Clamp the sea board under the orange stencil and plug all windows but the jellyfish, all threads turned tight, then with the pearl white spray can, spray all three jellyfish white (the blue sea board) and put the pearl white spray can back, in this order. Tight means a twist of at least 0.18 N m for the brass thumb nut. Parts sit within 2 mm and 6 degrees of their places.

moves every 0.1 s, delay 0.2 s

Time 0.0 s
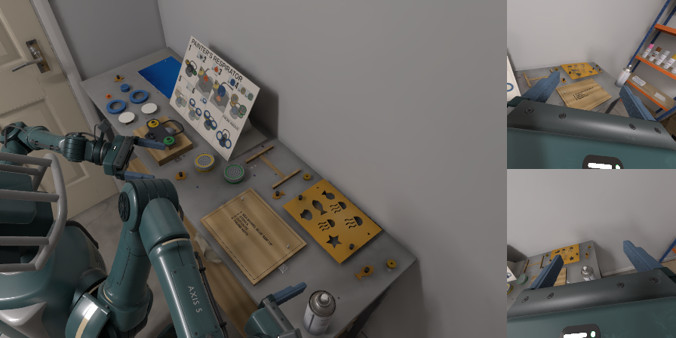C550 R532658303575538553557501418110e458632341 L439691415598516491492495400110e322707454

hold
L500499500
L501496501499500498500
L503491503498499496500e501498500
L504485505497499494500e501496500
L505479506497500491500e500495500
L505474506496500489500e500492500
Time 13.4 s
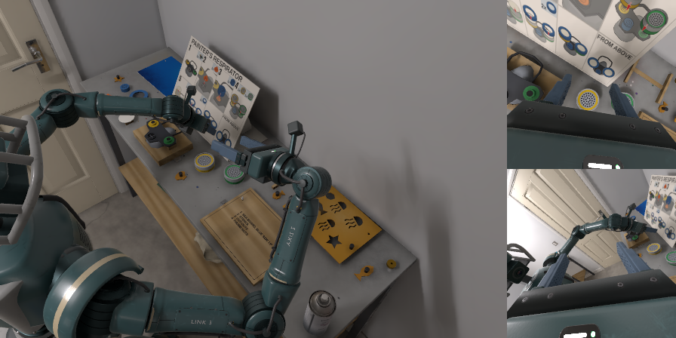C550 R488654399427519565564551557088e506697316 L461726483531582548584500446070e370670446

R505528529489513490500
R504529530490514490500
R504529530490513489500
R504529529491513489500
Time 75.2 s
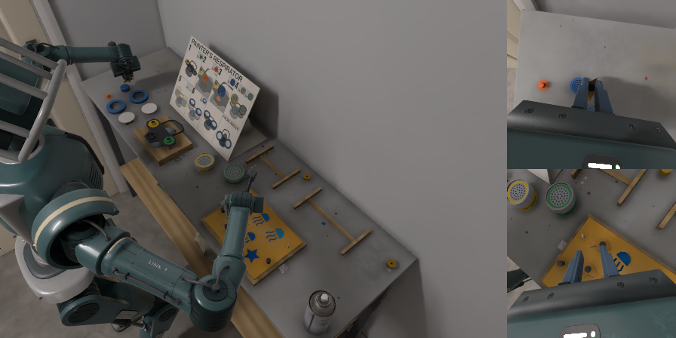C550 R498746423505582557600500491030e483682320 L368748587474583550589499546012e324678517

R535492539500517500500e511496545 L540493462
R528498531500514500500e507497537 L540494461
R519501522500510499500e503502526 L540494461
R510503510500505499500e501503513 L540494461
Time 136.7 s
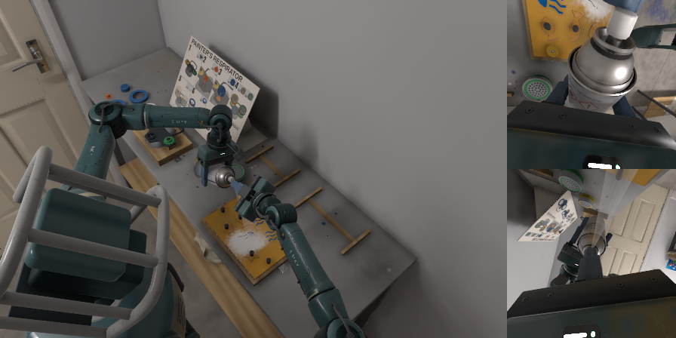C550 R489712414444538574443548433000e543696302 L474728428487596477418476448066e405672437

R498504505 L507496498
R497503508 L506495501
R496502512 L505493505
R495504519 L505495512
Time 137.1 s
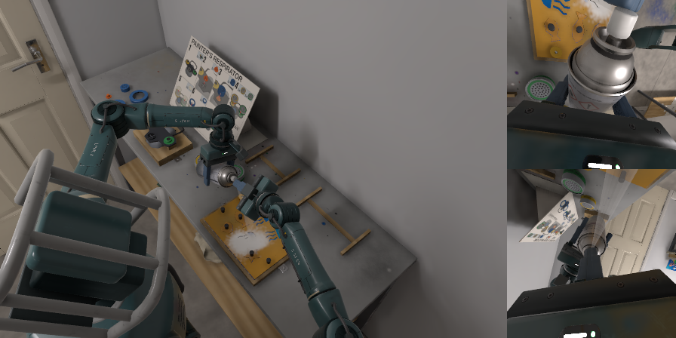C550 R490712415444538574443547433000e543697303 L475729430487596477418476449066e407672437

R496505525 L505496518
R496505524 L505496517
R496504519 L505495512
R496503511 L505494504
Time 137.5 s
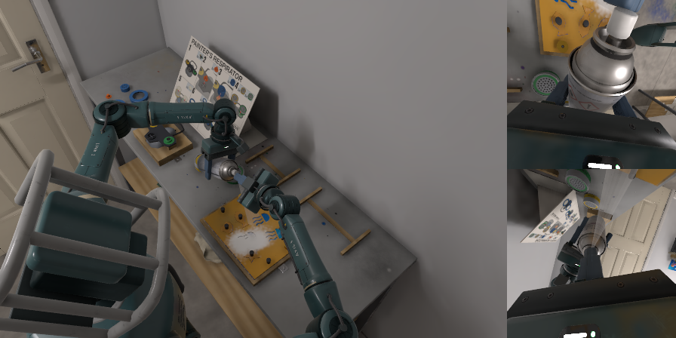C550 R490712421444538574443547433000e540698308 L475729436487596477418476449066e408672437

R495504505
hold
hold
R495507502502501501500 L504495496503502501500
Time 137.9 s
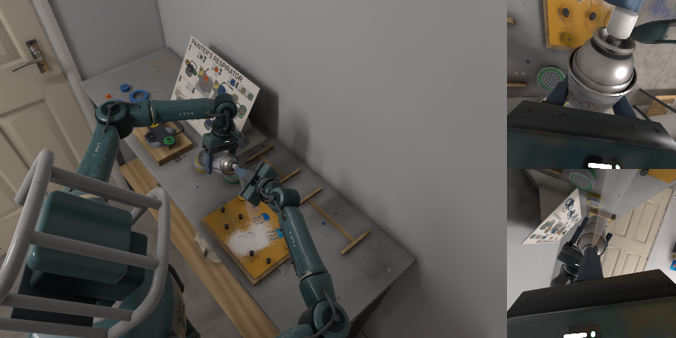C550 R491712426444538574443547433000e537698312 L476729440487596477418476448066e409672437

R496509501505502503500 L505495496506503502500
R497510500507502504500 L506495496507504503500
R496509500507501504500 L507495497507504503500
R497507502504501502500 L508496497
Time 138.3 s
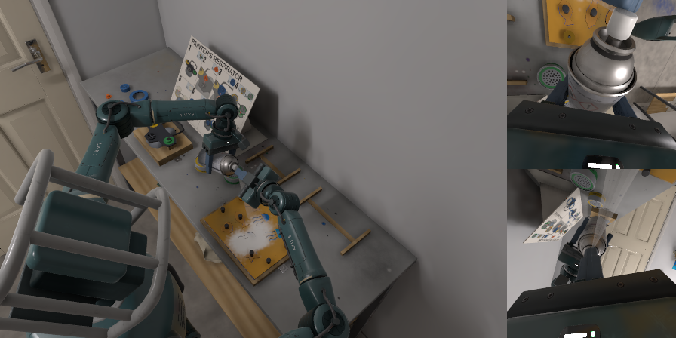C550 R491713425445534576441549436000e537701310 L476729441484597481418477448066e410672437

R498504505 L509496497501501500500
R498503506 L509495497
R498503506 L510495497
R498503506 L510495497
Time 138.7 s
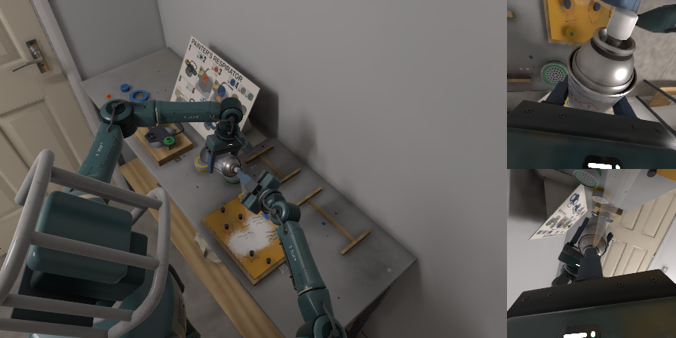C550 R492715425446526580438551441000e537707308 L477729441481597488417477449066e412671437

R498503506 L510496498
R498503506 L510496498
R498503505 L510495497
R498503505 L510495497
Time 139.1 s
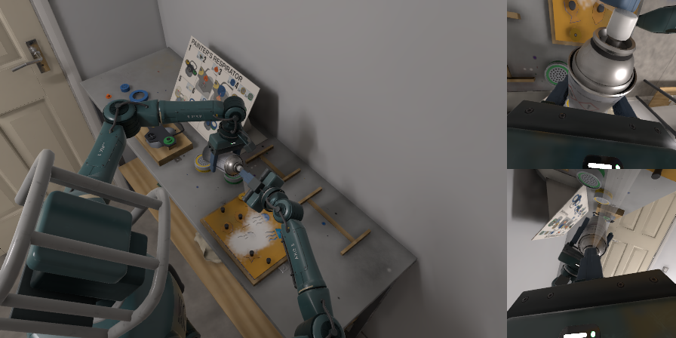C550 R495715426446526580438551441000e536707309 L479729443480597488417477449066e415671436

R498503506 L509495497
R498503506 L509495498
R498503506 L510495497
R498503506 L510496497
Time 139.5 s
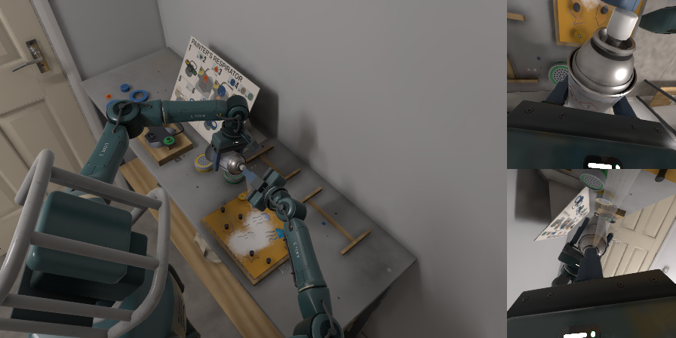C550 R496715427446526580438551441000e535707309 L481729444480597488417477449066e417671436

R498503506 L510496497
R498503506 L510495498
R498503506 L510495498
R498503506 L510495497
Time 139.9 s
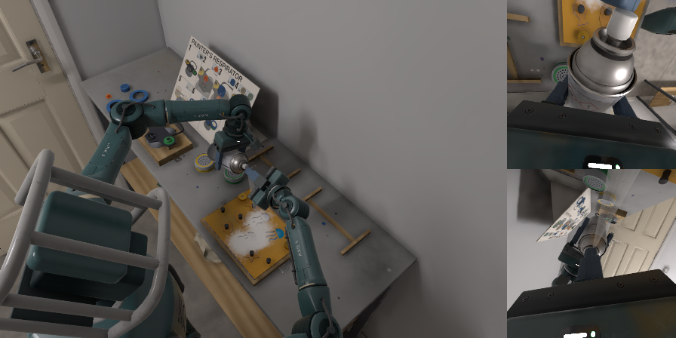C550 R498715428446526580438551441000e535707310 L483729445480597488417477449066e419671436

R498503506 L509495497
R498503506 L509495498
R498503506 L510495498
R497503505 L509495497
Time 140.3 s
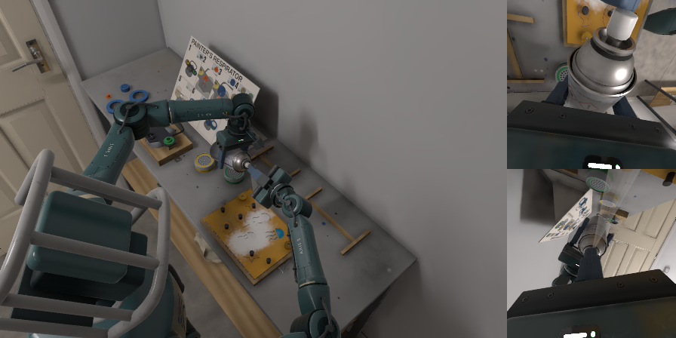C550 R500715429445526580438551441000e534707311 L485729446480597488417477449066e422671435

R497503503 L508495495
R498502499 L510495490
R502502493 L513495485
R506503487 L518495479
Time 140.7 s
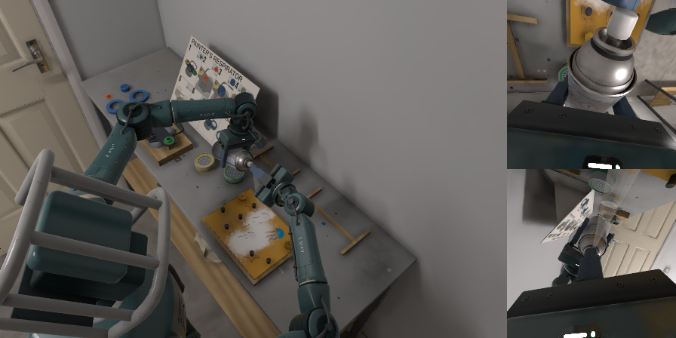C550 R502715430446526580438551441000e534707312 L486729447480597488417477449066e423671435

R509503482 L521495474
R510503480 L522495472
R509503481 L521495472500501499500
R506503485 L518495477
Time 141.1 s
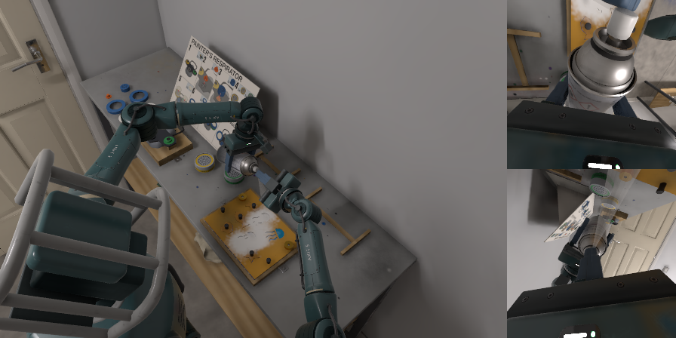C550 R507715423446526580437551441000e538708303 L492729439480597488417477449066e429671433

R503502490 L515495482
R498503496 L510495488
hold
R493503503 L505496494
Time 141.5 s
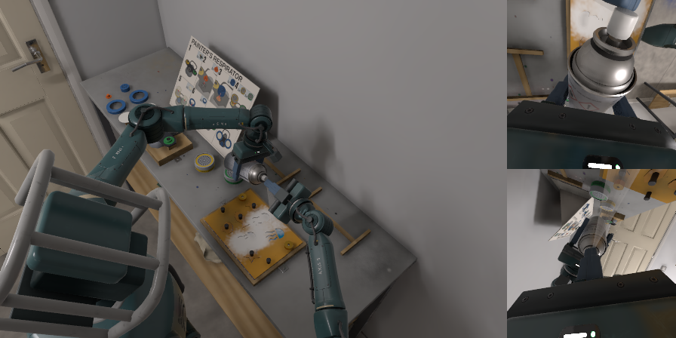C550 R513715416446526580437551441000e541709297 L497728432480597489417477449066e432671432

hold
hold
R493503503 L504495494499500500500
R492504503499498501500 L503495494
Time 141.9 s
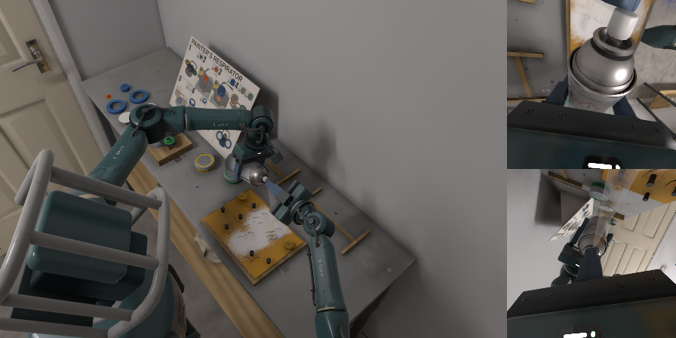C550 R513715416446526580437551441000e541709297 L497729432480597489417477449066e432671432

R491504502 L502495493
R489504502 L501495492500500500500
R488503501 L500495492
R487503501 L500496492
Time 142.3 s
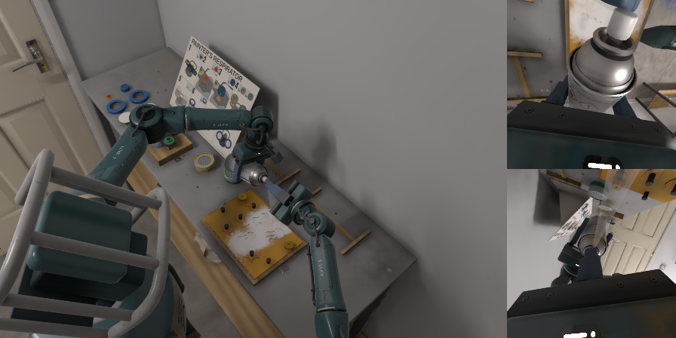C550 R512715415445525579437550440000e541709297 L496729432479597488417476449066e432671432

R487503501 L500496492
R488503501 L500495492
R488503501 L500495492
R487503501 L500495492
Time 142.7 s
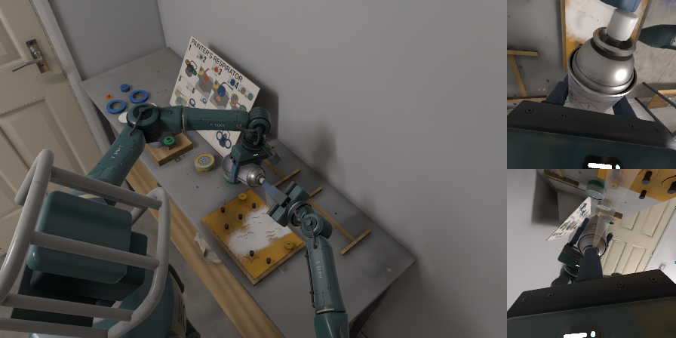C550 R510715414445526579437550440000e541709296 L494729431479597489417476449066e430671433

R487503501 L499495492
R487502501 L500495492
R488503501 L500495492
R488503501 L500495492e498495500
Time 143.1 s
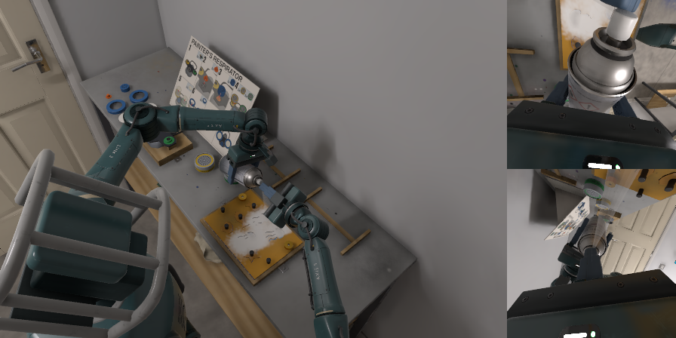C550 R508715413445526579437550440000e542709295 L492729430479597489418476449066e427671434

R487503501 L500496492e498496500
R487503501 L500495492e498496500
R488503502 L500495492
R488503502 L500495492
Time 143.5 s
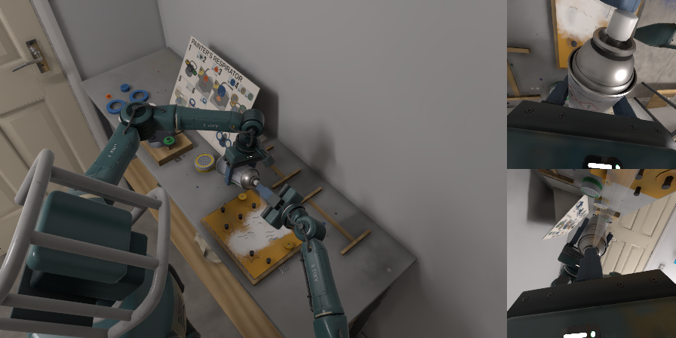C550 R506715413445526579437550440000e542709295 L490729429479597489418476449066e426670434

R488503501 L500496492
R487503501 L500496492
R487503501 L500495492
R488502502 L500495493
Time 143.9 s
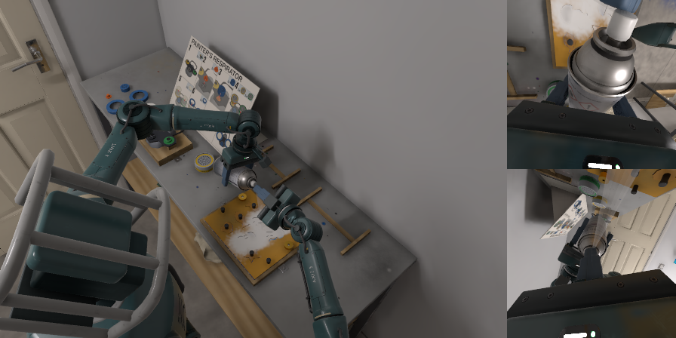C550 R504715412445526579437550440000e542709294 L488729428479597489418476448066e424670435

R488502502 L500495493
R489503502 L501495493
hold
hold
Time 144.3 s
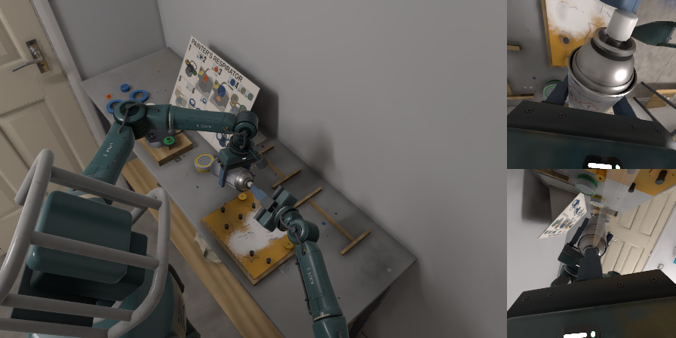C550 R502715411445526579437550440000e543709294 L486728427479597489418476449066e421670435

R493503503
R494502502 L504496495
R496500499 L503497497
R499499496 L502498498
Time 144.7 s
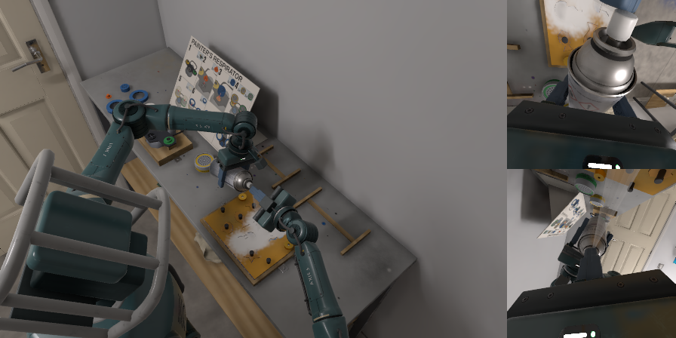C550 R501715411445526579437550440000e543709293 L485728427479597489418476449066e421670435

R500498495 L500499500
R501498495 L499499502
R502498497
hold
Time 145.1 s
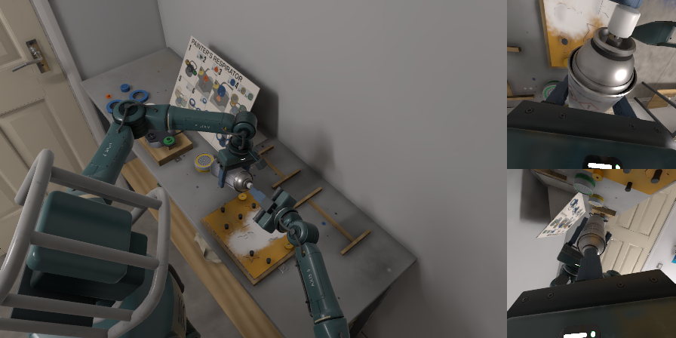C550 R501714409444526579438550440000e544708292 L486728427480597488417477449066e421670435

hold
hold
R503498500499500499500 L502500501
R506496500497499498500 L505500501
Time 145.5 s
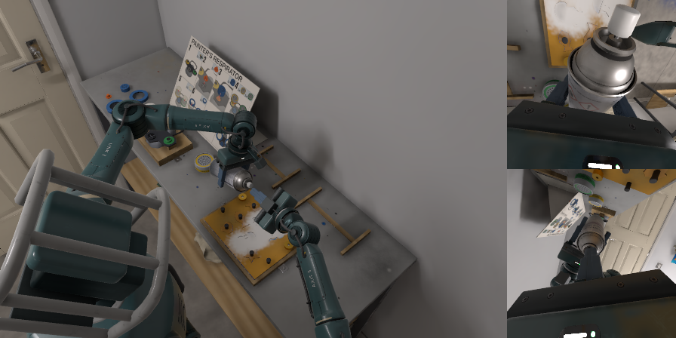C550 R502714408444526579438550439000e544708292 L485728427480597488417477449066e421670435

R510494504493498496500 L510499501
R512492507490497495500 L514499502501500501500
R508494507492497495500 L512498501
R503498506495499497500 L508498499
